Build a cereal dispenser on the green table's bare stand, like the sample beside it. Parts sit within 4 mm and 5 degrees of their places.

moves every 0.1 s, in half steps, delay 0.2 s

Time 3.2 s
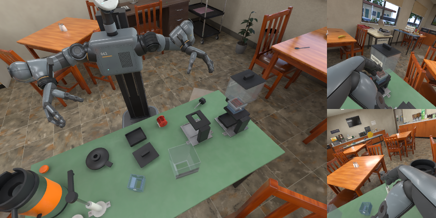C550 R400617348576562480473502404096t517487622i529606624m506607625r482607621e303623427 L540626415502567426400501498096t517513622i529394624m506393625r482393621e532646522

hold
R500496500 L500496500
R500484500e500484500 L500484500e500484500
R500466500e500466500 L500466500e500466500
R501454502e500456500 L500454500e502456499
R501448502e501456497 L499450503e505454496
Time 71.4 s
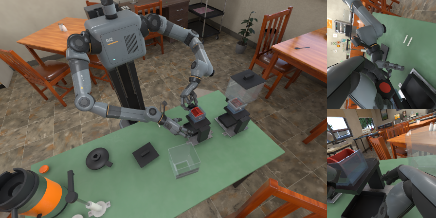C550 R519696376571562533543499410096t517487622i529604624m506607625r487540567e389645386 L529672394529579446591496542041t516487624i526429625m506429624r486457556e539630513

L507498502482500535500
L507500502482500535500
L504500501484500533500
L504500501484500533500
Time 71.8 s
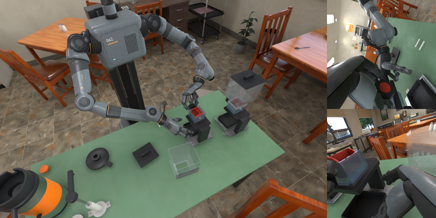C550 R519696376571562533543499410096t517487622i529604624m506607625r487540567e389645386 L530672393513578438589518541041t517487624i526429624m506429624r486457556e533638516

L504500501484500533500e461542490
L505502503484500535500
L504500501484500533500
L504500501486498528500
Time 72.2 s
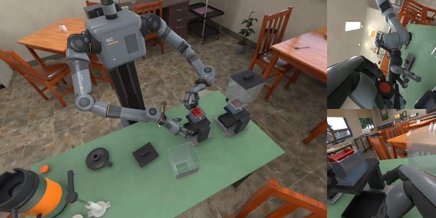C550 R519696376571562533543499410096t517487622i529604624m506607625r487540567e389645386 L530672393491569428580548537041t517487624i526429624m506429624r486457556e526648515

L502502499490498520500
L500500500495500510500
hold
L499498498505500490500
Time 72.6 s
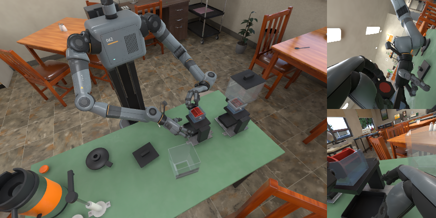C550 R519696376571562533543499410096t517487622i529604624m506607625r487540567e389645386 L531672394478558421567567531041t517487624i526429624m506429624r486457556e520653512

L497498497511500477500
L495498497513500470500
L496500499512500473500
L497500499508500485500
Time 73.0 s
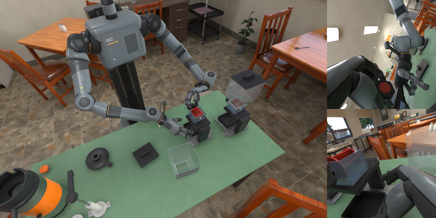C550 R519696376571562533543499410096t517487622i529604624m506607625r487540567e389645386 L531672393482562424571562533041t517487624i526429624m506429624r486457556e522651513

L500498500503500495500
hold
hold
hold
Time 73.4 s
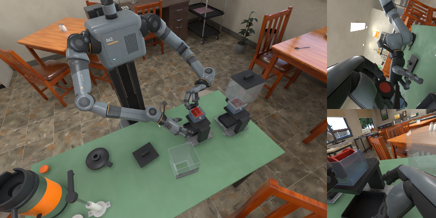C550 R519696376571562533543499410096t517487622i529604624m506607625r487540567e389645386 L530672393490568427578550537041t517487624i526429624m506429624r486457556e525648515

hold
hold
hold
hold
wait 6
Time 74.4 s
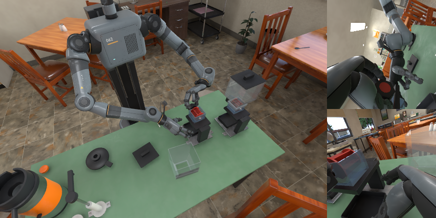C550 R519696376571562533543499410096t517487622i529604624m506607625r487540567e389645386 L530672393490568427578550536041t517487624i526429624m506429624r486457556e525648515

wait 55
L499500498t500485498i500506499m500508497
L501500497t500501500i500501500m500501500
Li500499500m500499500
L500500500t500501500i500498500m500498500
Lt500501500i500497500m500497500
Lt500502500i500497500m500497500
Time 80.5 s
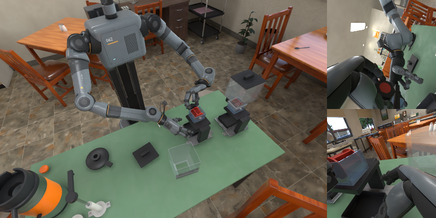C550 R519696376571562533543499410096t517487622i529604624m506607625r487540567e389645386 L530672393490568427579550536044t517489624i526428625m506428624r486457556e525648514

Lt500506500i501490500m500490500r500501504
Lt500510500i501485500m500485500r500501505
Lt500507500i501486500m500486500r500500506
Lt500503500r500501506
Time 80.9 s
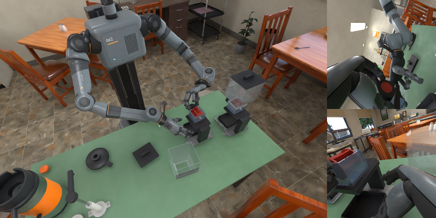C550 R519696376571562533543499410096t517487622i529604624m506607625r487540567e389645386 L530672393490568427579550536051t517491624i526423625m506424624r486457557e525648515

Lr500501505
Lt500499500
Lr500501502
hold
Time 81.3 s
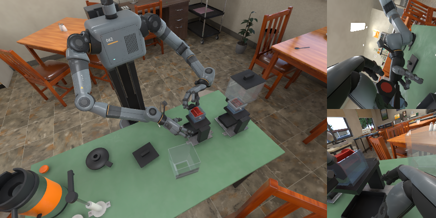C550 R519696376571562533543499410096t517487622i529604624m506607625r487540567e389645386 L530672393490568427579550536071t517498624i528410625m506410624r487459564e525648515

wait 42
L500500500501500497500
L498500501507500489500
L497500499513500481500
L496498499518502477500
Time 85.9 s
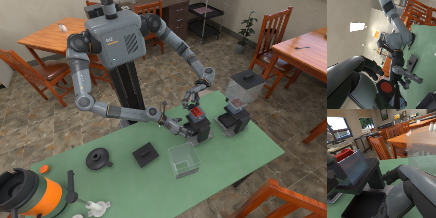C550 R519696376571562533543499410096t517487622i529604624m506607625r487540567e389645386 L530672393491569428579548537071t517497624i528410625m506410624r487460566e525648515

L497498499519502475500
L497500499518500473500
L496502501519500475500
L496500501519502475500
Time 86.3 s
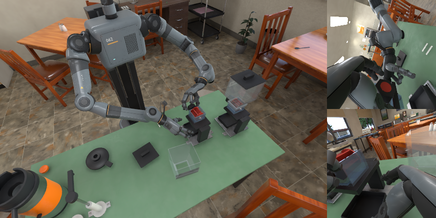C550 R519696376571562533543499410096t517487622i529604624m506607625r487540567e389645386 L530672393504578437587529541071t517497624i528410625m506410624r487460566e532641515

L498500501516502478500
L500500500510500486500
hold
hold
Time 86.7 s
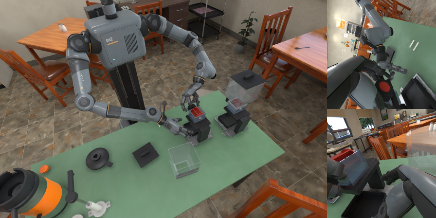C550 R519696376571562533543499410096t517487622i529604624m506607625r487540567e389645386 L530673394517583446590510543071t517497624i528410625m506410624r487460566e538632513

hold
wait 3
Lt500497500i500504500m500505500
Li500505500
Lt500497500m500505500
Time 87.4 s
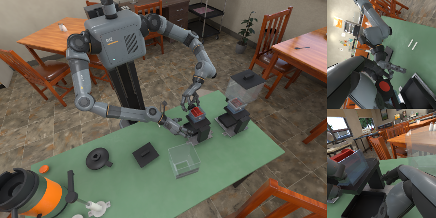C550 R519696376571562533543499410096t517487622i529604624m506607625r487540567e389645386 L530673394518583448590507543071t517497624i528410625m506410624r487460566e539631512

Lt500497500i500505500m500505500
Lt500497500i500505500m500505500
Lt500497500i500505500m500505500
Lt500497500i500505500m500505500
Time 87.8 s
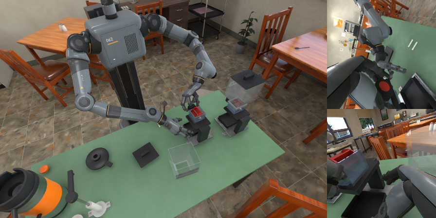C550 R519696376571562533543499410096t517487622i529604624m506607625r487540567e389645386 L530673394518583448590507543062t517494624i527415625m506415624r487460566e539631512

Lt500497500i500505500m500505500
Lt500496500i500505500m500505500
Lt500496500i500505500m500505500
Lt500496500i500505500m500505500
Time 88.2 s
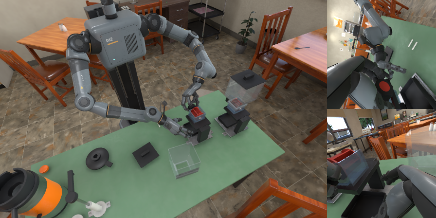C550 R519696376571562533543499410096t517487622i529604624m506607625r487540567e389645386 L530673394518583448590507543054t517491624i527420625m506421625r487460566e539631512

Lt500496500i500505500m500499500
Lt500496500i500505500m500499500
Lt500495500i499505500m500498500
Lt500498500i500502500m500501500
